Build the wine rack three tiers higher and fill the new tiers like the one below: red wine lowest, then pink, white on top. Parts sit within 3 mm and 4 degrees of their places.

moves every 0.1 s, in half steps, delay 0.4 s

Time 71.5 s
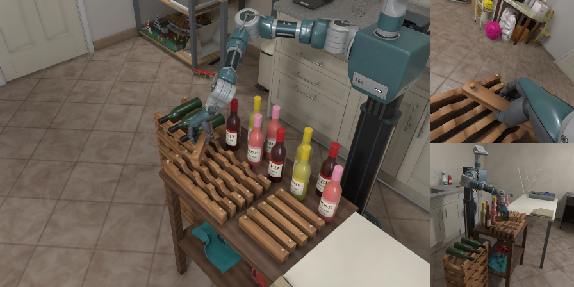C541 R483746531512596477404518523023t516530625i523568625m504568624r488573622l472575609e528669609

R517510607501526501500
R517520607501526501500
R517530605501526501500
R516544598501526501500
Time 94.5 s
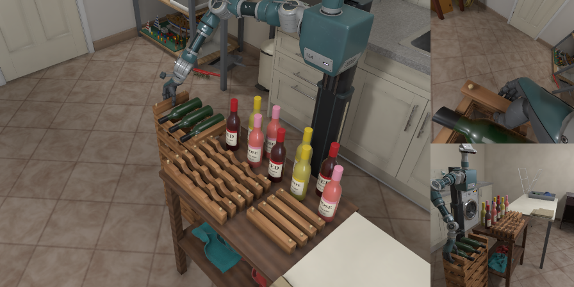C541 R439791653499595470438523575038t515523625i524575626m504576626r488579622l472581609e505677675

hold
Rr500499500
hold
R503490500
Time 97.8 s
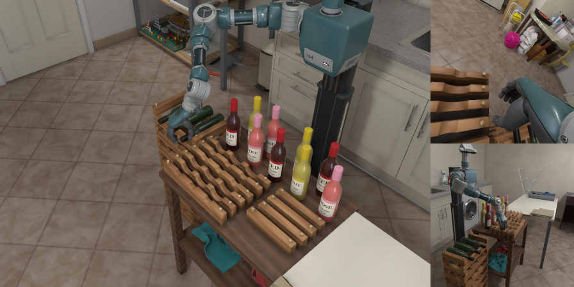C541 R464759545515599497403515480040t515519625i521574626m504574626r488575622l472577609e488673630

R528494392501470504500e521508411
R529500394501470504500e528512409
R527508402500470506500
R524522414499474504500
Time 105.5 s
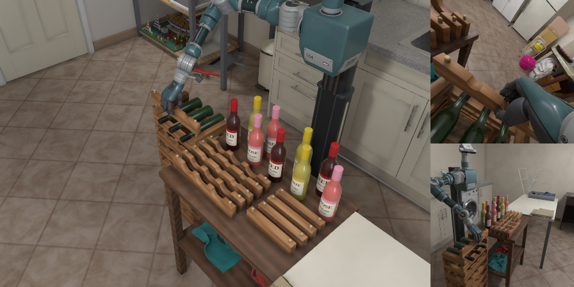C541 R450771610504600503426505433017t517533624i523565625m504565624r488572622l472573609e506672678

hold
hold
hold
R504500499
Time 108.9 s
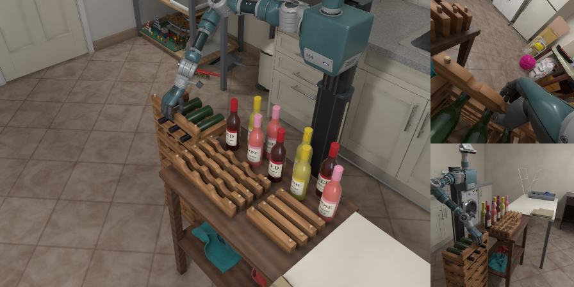C541 R450777610503600504426505433032t516524624i522571625m504570625r488575622l472577609e504674675

R507444496499486499500
R513432490497476497500
R521424482499468496500
R531428474499464496500
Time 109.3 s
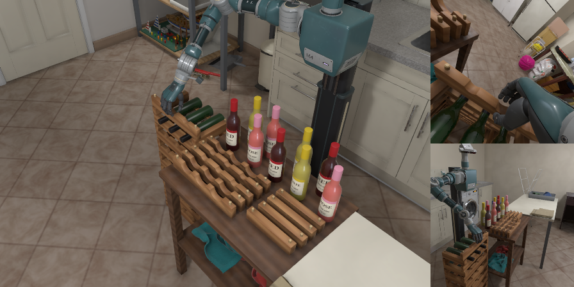C541 R450770610503600504426505433032t516523624i521570626m504570625r488572622l472574609e506672678

R535438467497462497500
R538450462499462499500
R541458459500462497500
R547468456500462497500
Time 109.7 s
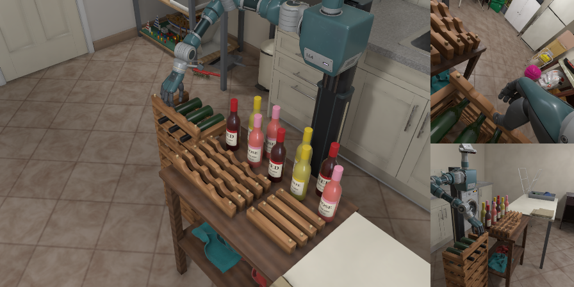C541 R453756607504600504440505420032t516523624i521570626m504570625r488572622l472574609e510670683

R547474453499462496500
R549480450499462496500
R552486448500462497500e474492472
R554492446500462497500
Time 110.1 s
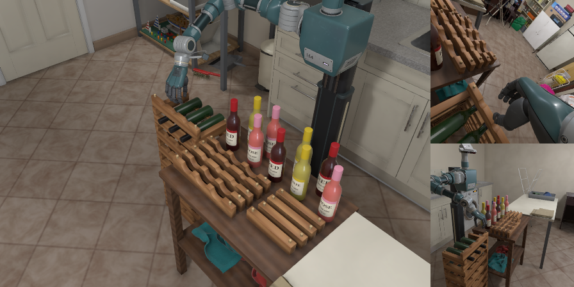C541 R461745599505600504465505406032t516523624i521570626m504570625r488572622l472574609e511669683

R554494443500462497500
R555496445500462497500
R555498445500464497500
R552498445501464496500
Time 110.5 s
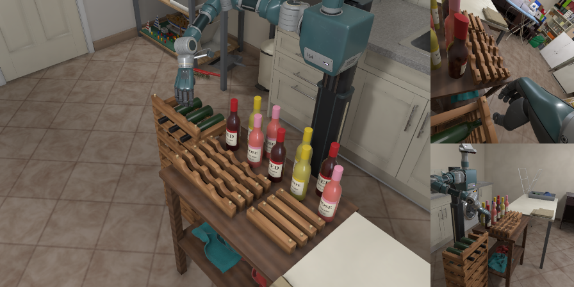C541 R471742588506600505493506400032t516523624i521570626m504570625r488572622l472574609e507668679

R549498445501462496500
R548496446500462497500
R547496450501464499500
R544496450503464497500
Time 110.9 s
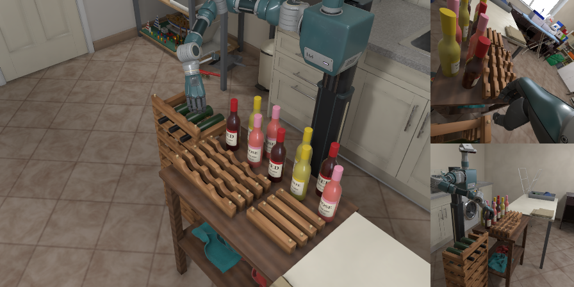C541 R482741576506600507521506402032t516523624i521570626m504570625r488572622l472574609e500668670

R541496450503462497500
R539496452503462497500
R538496453504462496500e479478419
R535496453504464496500e486478415
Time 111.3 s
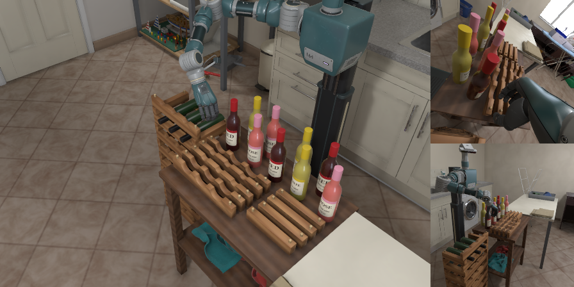C541 R492741565506599510548506412032t516523624i521570626m504570625r488572622l472574609e494669657

R532492453503464497500e490492422
R534494457504462496500e494504424
R531494457506462497500
R530496459507464499500
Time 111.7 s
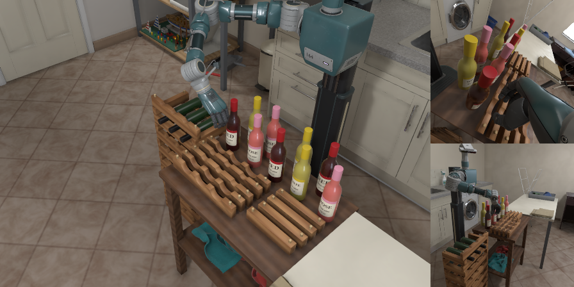C541 R500740554505599514571507430032t516523624i521570626m504570625r488572622l472574609e489668641

R527494459506464500500
R525492460504464499500
R524492462507462499500
R523492463508462500500e518498417
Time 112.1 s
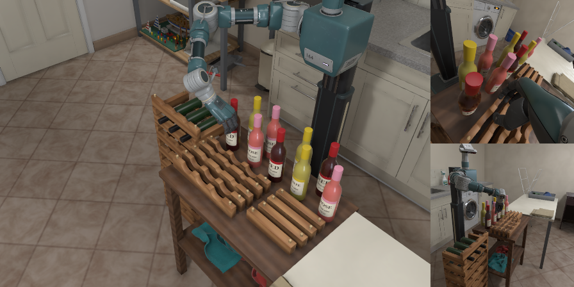C541 R506739545503598519588507453032t516523624i521570626m504570625r488572622l472574609e488667624

R521494465507464501500e521496419
R520498466506464500500
R520502469507462501500
R521506470507462501500
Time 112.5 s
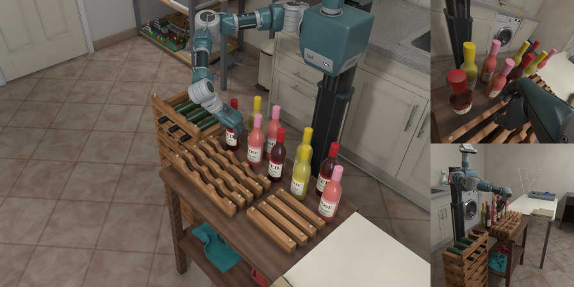C541 R510738537498597524598507479032t516523624i521570626m504570625r488572622l472574609e489669607

R523508472507464501500
R523514477506464503500
R523520480506462503500e538508439
R523524483506462503500
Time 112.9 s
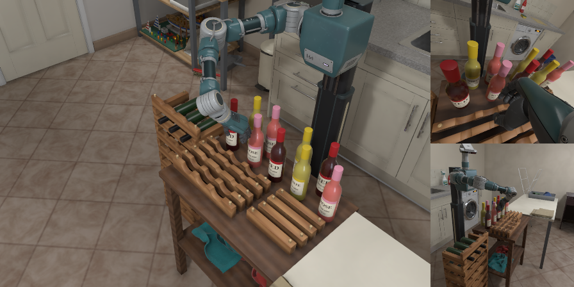C541 R514738529490596527599508508032t516523624i521570626m504570625r488572622l472574609e495669591

R521530484504464504500
R520540491504464504500
R520548497504464504500
R521552501504464504500
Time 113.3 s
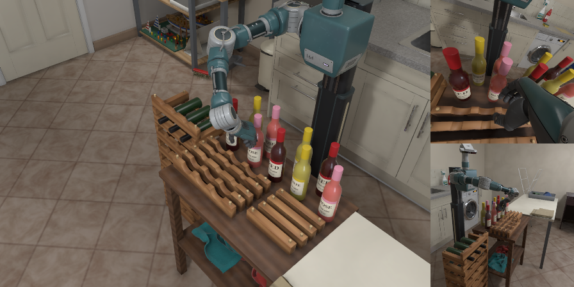C541 R518741524482594527593508535032t516523624i521570626m504570625r488572622l472574609e502671577

R520552506504468504500
R514548508501476504500
R510544507500484503500e513534496
R506532506
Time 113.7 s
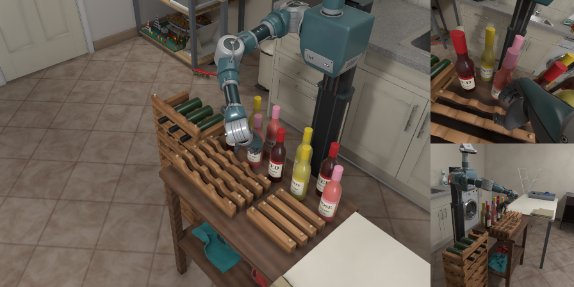C541 R521751523472593524580509559032t516523624i521570626m504570625r488572622l472574609e509675569

R503516503500498500500
Ri500501500
hold
hold
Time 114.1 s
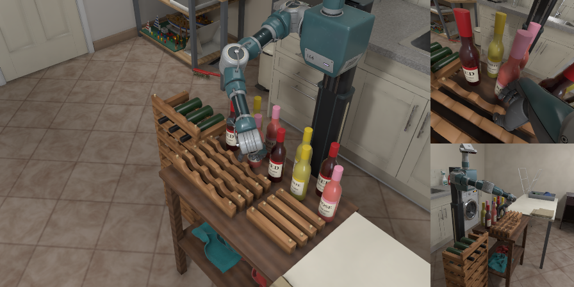C541 R524761524466592520569510571032t516523624i521570626m504570625r488572622l472574609e513682566

Ri499502500
hold
Ri500501499
Ri500501499
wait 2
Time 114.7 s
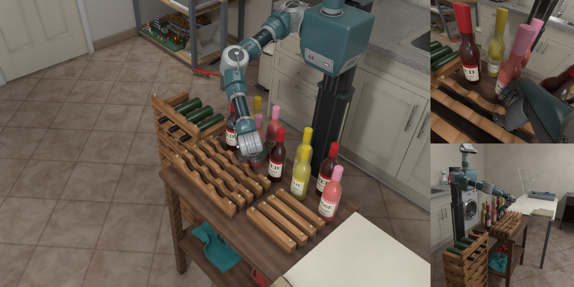C541 R524762524466592520569510572032t516523624i521570626m504570625r488572622l472574609e513684566

R503500503
Ri501501501
hold
hold
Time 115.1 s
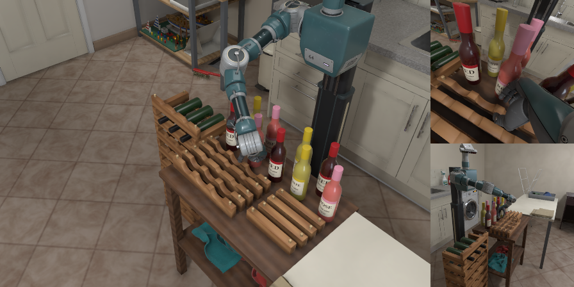C541 R524762524466592520569510572032t516523624i520571625m504570625r488572622l472574609e513684566

hold
R501502501i500499500m500501501r500497500l501497500
R503504503t500507499i500496499m500499500
R504504501t501515496i499492498m500497499
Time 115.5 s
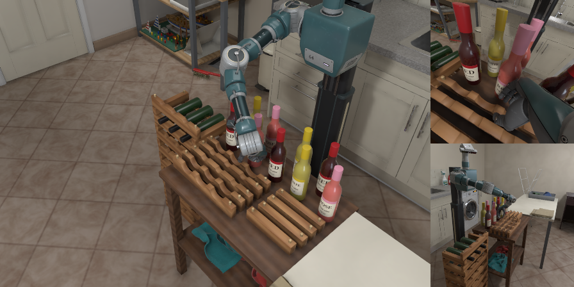C541 R524762524466592520569509572033t516523624i521571625m504570625r488572622l472574609e513684566

R504504501t501523493i499488497m500494498l500499500
Rt501516495i500491498m500495499
Rt499488503i500505502m500501501
hold
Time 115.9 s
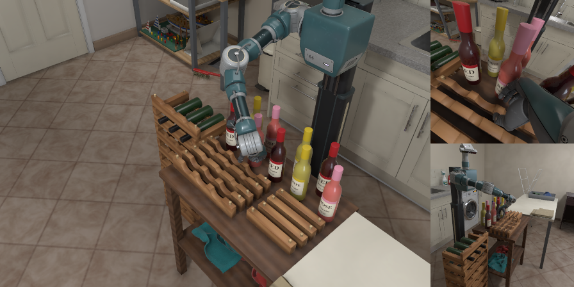C541 R524763524466592520569510572031t516524624i521570625m504571625r488570622l473571609e513684566

Ri500507502
hold
hold
R503502500
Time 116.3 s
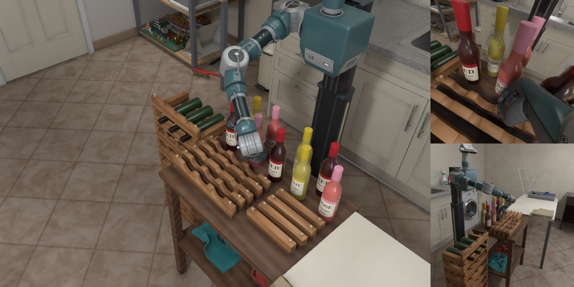C541 R524763524466592520569510572007t516541620i521561623m504566624r488569622l473571609e513684566

R501504499
R503508500
R501512501e504520501
R501524501e507534504
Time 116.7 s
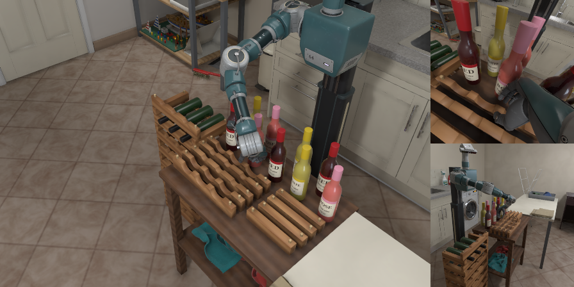C541 R524763524466592520569510572028t515525624i521568625m504569625r488569622l473571609e513684566

R501532501e511540503
R503528500e513534501
R503520500e511526500
R503514500e508520500
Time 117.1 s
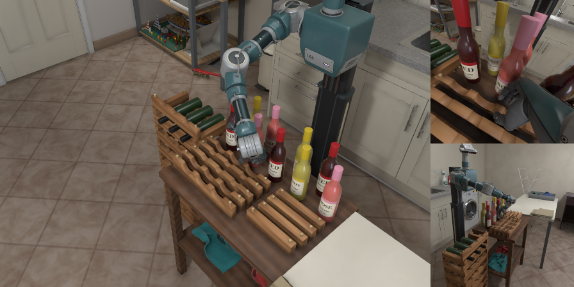C541 R524766524466592520569510572028t515525624i521568625m504569625r488569622l473571609e514686566

R504508501e506518503
R501502501e503510503
Re503502497
hold
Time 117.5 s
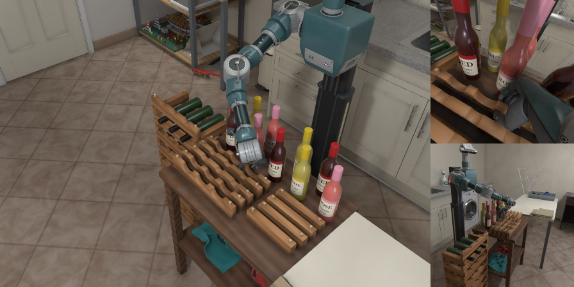C541 R524771524467592520569509572028t515525624i521568625m504569625r488569622l473571609e516693567

hold
R503500500
hold
hold
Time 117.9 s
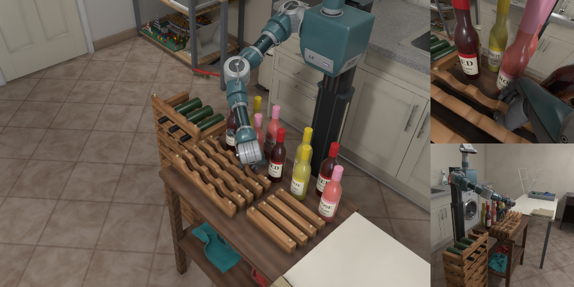C541 R524772524466592520569510572028t515525624i521568625m504569625r488569622l473571609e516696567

hold
Rt500508501i501495500m499495501r499495501
Rt502517497i501490497m500490496r499490497
Rt502518496i501490497m500490496r500490497
Rt503522493i500490497m501491496r501491496
Ri500490497m501491496r501491496
Rr501491496
Rt500522492m500491496r501493497
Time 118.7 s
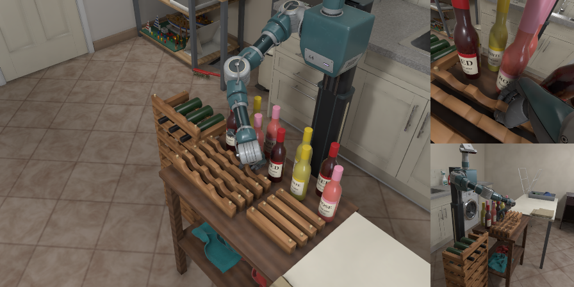C541 R524772524466592520569510572019t515530625i522565625m504564625r487564622l473571609e516695567

Rr500497499
Rm500493497r500499500
hold
hold
